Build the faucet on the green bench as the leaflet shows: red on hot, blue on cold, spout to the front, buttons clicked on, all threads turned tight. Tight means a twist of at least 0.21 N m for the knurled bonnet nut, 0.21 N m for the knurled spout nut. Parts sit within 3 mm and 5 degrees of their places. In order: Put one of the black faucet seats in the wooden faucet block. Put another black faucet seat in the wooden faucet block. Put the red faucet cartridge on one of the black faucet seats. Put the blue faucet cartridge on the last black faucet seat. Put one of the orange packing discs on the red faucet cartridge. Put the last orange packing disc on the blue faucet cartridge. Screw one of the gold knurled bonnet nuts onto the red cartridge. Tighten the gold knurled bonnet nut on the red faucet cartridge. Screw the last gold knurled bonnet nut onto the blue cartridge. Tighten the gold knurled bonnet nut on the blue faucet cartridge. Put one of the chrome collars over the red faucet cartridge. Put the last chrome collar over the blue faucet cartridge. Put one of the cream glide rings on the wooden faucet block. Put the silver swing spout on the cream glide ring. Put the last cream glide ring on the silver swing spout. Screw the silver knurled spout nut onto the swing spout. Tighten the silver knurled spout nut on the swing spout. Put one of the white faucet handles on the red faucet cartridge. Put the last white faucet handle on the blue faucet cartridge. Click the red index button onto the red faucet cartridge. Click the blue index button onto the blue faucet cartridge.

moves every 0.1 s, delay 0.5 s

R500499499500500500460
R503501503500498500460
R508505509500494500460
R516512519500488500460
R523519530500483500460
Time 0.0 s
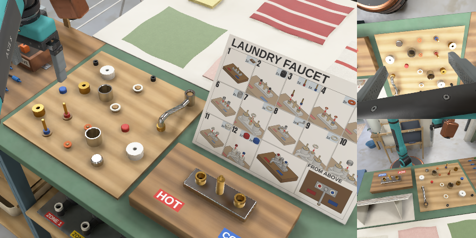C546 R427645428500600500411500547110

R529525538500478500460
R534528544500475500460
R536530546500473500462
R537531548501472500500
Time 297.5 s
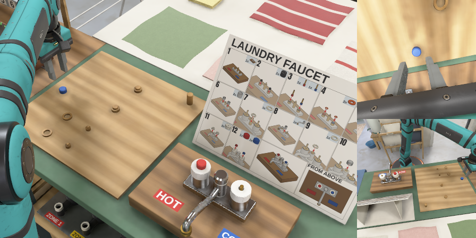C546 R414698488500600500442500418034

R500527498
R500517498
R500509499
R500503499
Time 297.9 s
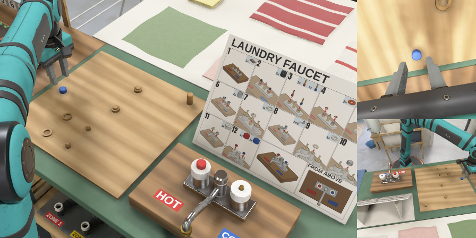C546 R415704488500600500442500418034

hold
R501499499500500500476
R501499499
hold
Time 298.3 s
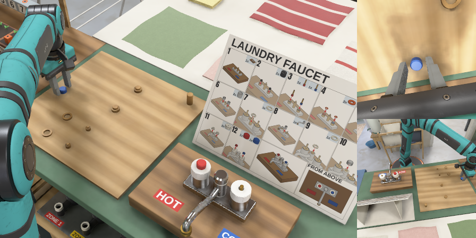C546 R415713488500600500442500418034

hold
hold
hold
R500489499
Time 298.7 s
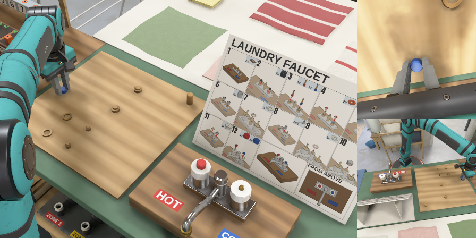C546 R415714488500600500442500418021

R500478499
R501460498
R503446496
R509438491
R517436484
R529443474
R539453465
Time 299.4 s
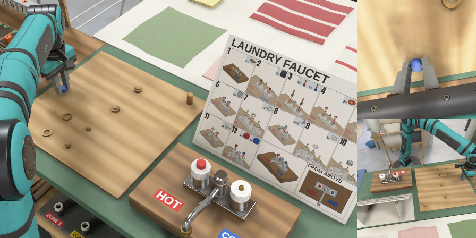C546 R415712488500600500442500418021

R547465458
R551476455
R553485453
R554490452
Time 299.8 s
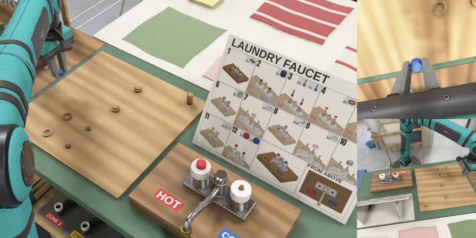C546 R417694486500600500443500418021

R555492451
R555493451
R555493451
R555494451
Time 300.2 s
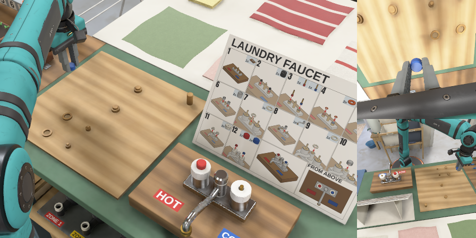C546 R430681474500600500442500418021

R555493451
R555493451
R555493451
R555493451
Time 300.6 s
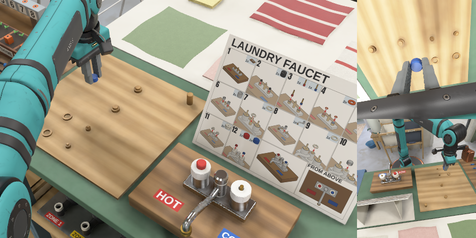C546 R448678459499600500443500418021

R555494451
R555494451
R555494451
R555493451
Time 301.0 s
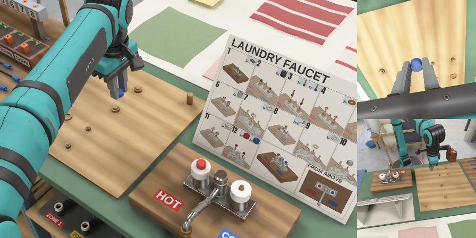C546 R466676443499600500443500418021

R555493452
R555493451
R555494452
R555494451
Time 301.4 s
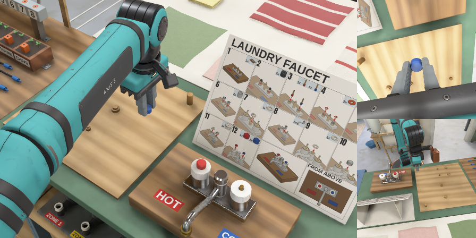C546 R484674427499600500443500418021

R555494451
R554495452
R552499454
R547504459
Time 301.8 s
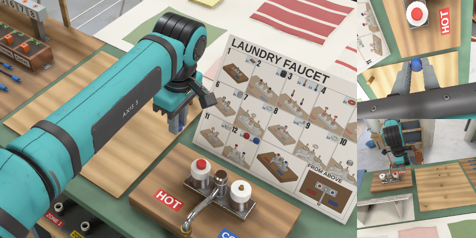C546 R502672412499600500443500418021

R535509468
R523512479
R511510489
hold
